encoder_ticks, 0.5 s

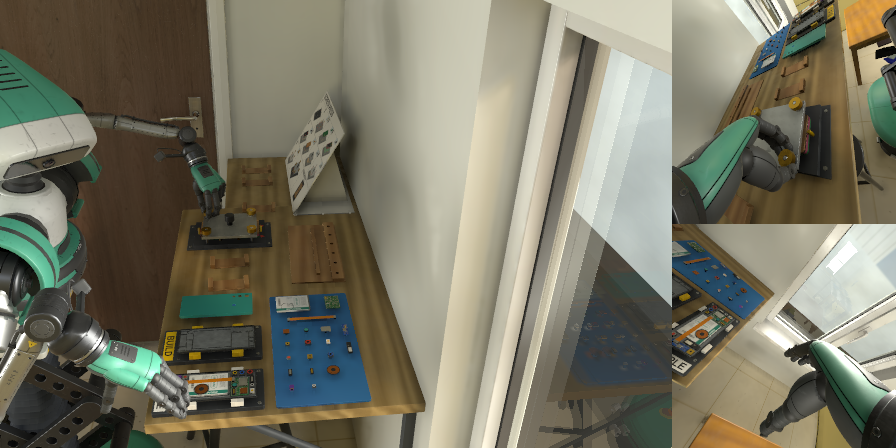R joints -4 46 60 135 71 -109 5, 322 -435 1029, 0 0 -100, 100 0 0, 96, tips 15 -12 123, 21 106 124, 4 106 125, -13 107 122, -28 104 102. L joints 67 108 -72 106 132 -58 -72, 371 446 906, 1 0 -100, -56 83 0, 18, tips 17 -31 124, 24 -63 126, 6 -63 124, -10 -43 56, -22 -42 51. Torso joints 222. Base. Camera 507 -1190 1761, 13 87 -48, 99 -13 3
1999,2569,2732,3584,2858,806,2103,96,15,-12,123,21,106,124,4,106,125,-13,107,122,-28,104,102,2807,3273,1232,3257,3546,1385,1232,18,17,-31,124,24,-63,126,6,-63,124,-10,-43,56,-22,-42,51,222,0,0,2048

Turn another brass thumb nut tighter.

1999,2570,2732,3584,2858,806,2103,96,15,-12,123,21,106,124,4,106,125,-13,107,122,-28,104,102,2812,3241,1239,3219,3554,1317,1154,3,11,-57,114,22,-48,120,5,-52,120,-10,-44,55,-21,-41,51,222,0,0,2048
